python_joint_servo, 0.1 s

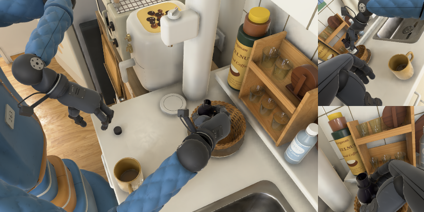R joints 45 35 -21 84 70 -57 40, 653 -230 1035, 11 80 -59, 99 -14 -1, 40, tips 16 17 124, 26 73 125, 6 74 125, -14 43 56. L joints 99 -5 -88 113 -122 92 -88, 342 -146 1062, 0 0 -100, -90 43 0, 42, tips 16 -17 123, 26 -76 124, 6 -76 124, -13 -40 66. Torso joints 384. Camera 378 -612 1673, 20 58 -79, 92 -38 -5
right.servo_j([0.790, 0.616, -0.365, 1.473, 1.216, -0.988, 0.692])
right.gripper.move(0.040)
right.move_thumb(0.016, 0.017, 0.124)
right.move_index(0.026, 0.073, 0.125)
right.move_middle(0.006, 0.074, 0.125)
right.move_ring(-0.014, 0.043, 0.056)
left.servo_j([1.734, -0.094, -1.532, 1.968, -2.125, 1.601, -1.528])
left.gripper.move(0.042)
left.move_thumb(0.016, -0.017, 0.123)
left.move_index(0.026, -0.076, 0.124)
left.move_middle(0.006, -0.076, 0.124)
left.move_ring(-0.013, -0.040, 0.066)
torso.move(0.384)

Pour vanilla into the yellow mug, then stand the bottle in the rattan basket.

right.servo_j([0.855, 0.525, -0.424, 1.371, 1.017, -0.921, 0.813])
right.gripper.move(0.025)
right.move_thumb(0.020, 0.051, 0.113)
right.move_index(0.024, 0.055, 0.120)
right.move_middle(0.006, 0.056, 0.119)
right.move_ring(-0.013, 0.043, 0.056)
left.move_thumb(0.017, -0.017, 0.123)
